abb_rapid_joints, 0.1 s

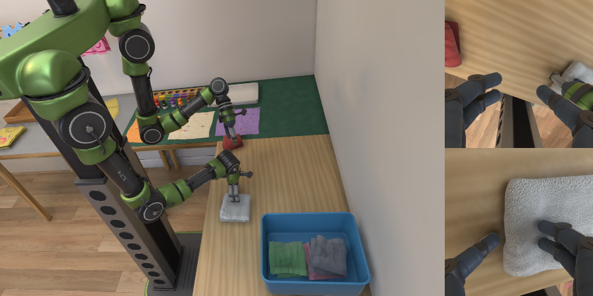R joints -44 0 85 21 -67 130, 351 64 27, -1 -22 -98, -1 -98 22, 46, tips 0 -32 146, 12 31 147, -12 30 147. L joints 23 -17 129 47 -108 103, 350 243 205, 2 -7 -100, 33 -94 7, 42, tips 0 30 145, 12 -29 147, -12 -29 147. Torso joints 758. Base. Camera 542 -756 1062, -18 73 -66, 98 9 -17
T_ROB_R: MoveAbsJ [-44.3,0.3,85.3,20.9,-67.0,129.6], vmax, fine, tool0;
T_ROB_R: g_MoveTo 45.6;
T_ROB_R: Set_thumb [0.0,-31.9,145.5];
T_ROB_R: Set_index [11.5,31.0,147.1];
T_ROB_R: Set_middle [-11.5,30.5,146.6];
T_ROB_L: MoveAbsJ [23.4,-16.6,128.7,47.1,-108.2,103.3], vmax, fine, tool0;
T_ROB_L: g_MoveTo 41.8;
T_ROB_L: Set_thumb [0.0,30.1,145.3];
T_ROB_L: Set_index [11.5,-28.5,146.6];
T_ROB_L: Set_middle [-11.5,-29.2,146.7];
Set_torso [757.6];
Set_base [0.0,0.0,0.0];

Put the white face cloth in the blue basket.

T_ROB_R: MoveAbsJ [-44.8,0.6,84.3,20.1,-66.6,130.1], vmax, fine, tool0;
T_ROB_R: g_MoveTo 38.9;
T_ROB_R: Set_thumb [0.0,-28.4,145.0];
T_ROB_R: Set_index [11.5,27.0,146.1];
T_ROB_R: Set_middle [-11.5,27.5,146.1];
T_ROB_L: g_MoveTo 42.3;
T_ROB_L: Set_thumb [0.0,30.8,145.4];
T_ROB_L: Set_index [11.5,-29.4,146.8];
T_ROB_L: Set_middle [-11.5,-29.3,146.7];
Set_base [0.0,0.1,0.0];
